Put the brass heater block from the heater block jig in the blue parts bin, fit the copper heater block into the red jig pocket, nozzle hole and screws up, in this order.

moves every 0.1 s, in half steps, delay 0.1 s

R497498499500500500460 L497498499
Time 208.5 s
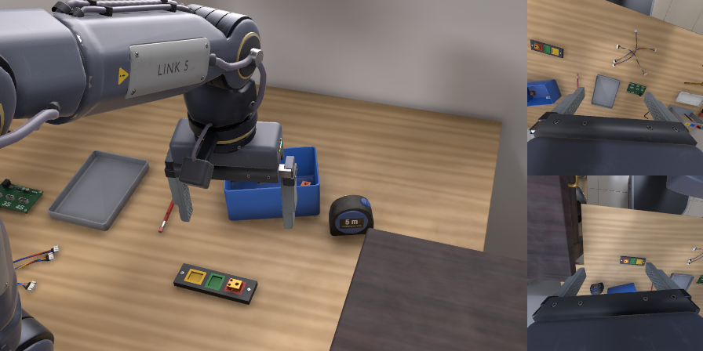C544 R482644379500600500401500516110e448550318 L395645431500600500401500515110e338557385

R496508505500500500460
R493526513500502500460
R490550526500504500500
R486570540502508499460
R481584548502508499460
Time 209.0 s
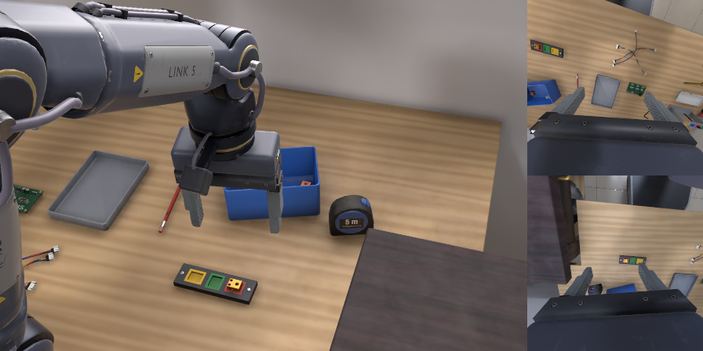C544 R480654385500600500402500519070e453551326 L395645431500600500401500515110e338557385

R479590549500508500462
R480590550500508500500
R480592550502510499500
R482594549502510499500
R483594547502508499500
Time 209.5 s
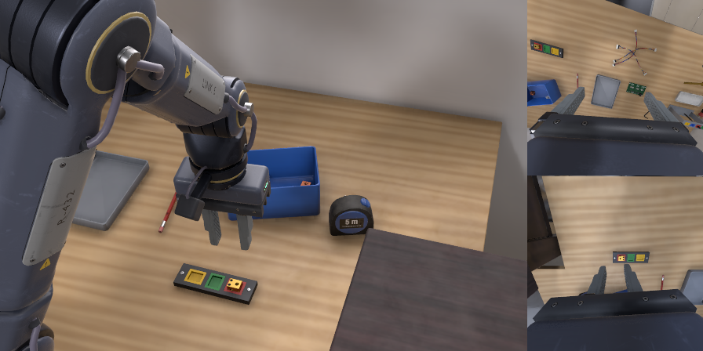C544 R476676397500600499403500526032e463556345 L395645431500600500401500516110e338557385

R486596540502508499500
R488596527502508499500
R494580515502508499500
R497558506
R498534501502504499500
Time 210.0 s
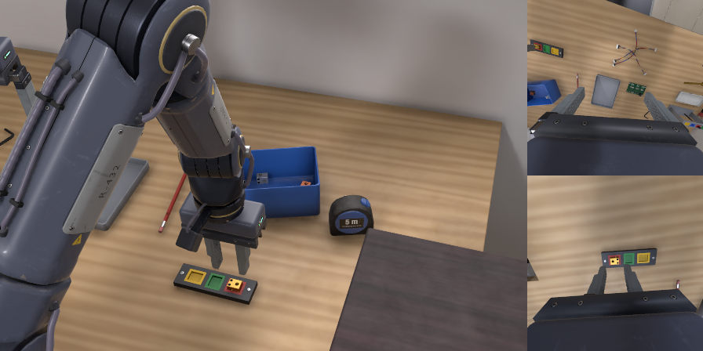C544 R473701405500600500406500533032e469572370 L395645431500600500401500516110e338557385

R497512499
R497500499500500500500
hold
R499498498
R500508496
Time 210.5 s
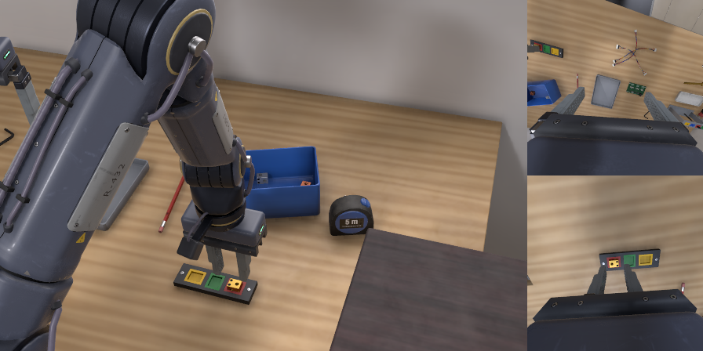C544 R473703405500600500406500533032e469573372 L395645431500600500401500516110e338557385

R500522496
R501530497
R501530497
R499522498
hold
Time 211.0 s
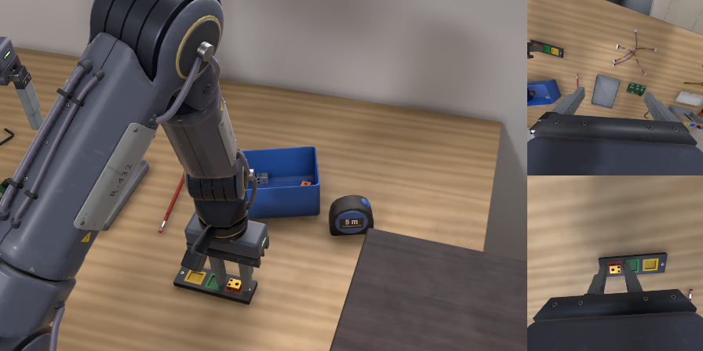C544 R474709404500600500406500533032e471578376 L395645431500600500401500516110e338557385

hold
R499498498500500500468
hold
hold
hold
hold
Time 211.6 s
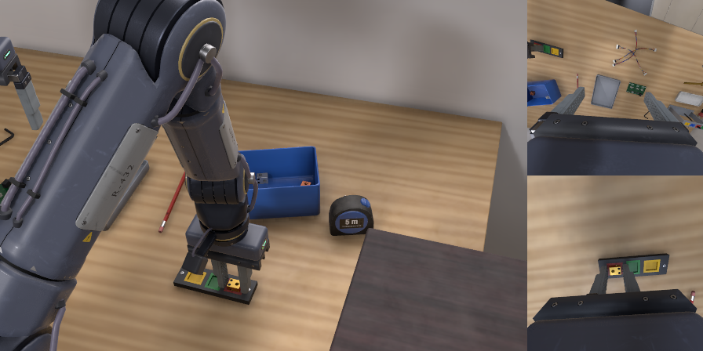C544 R474710404500600500406500533019e471578376 L395645431500600500401500516110e338557385

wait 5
R497496499
hold
hold
R496494498
R496480498500502500500
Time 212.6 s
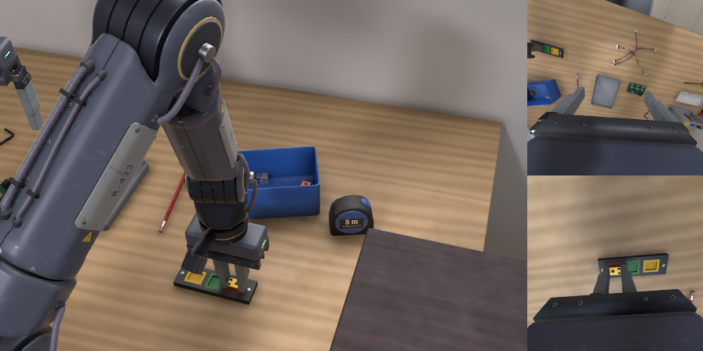C544 R474710404500600500406500533019e471578376 L395645431500600500401500516110e338557385

R497460499500506500500
R499434498500514500500
R498416501500524500500
R503412514500530500500
R510424534500534500500
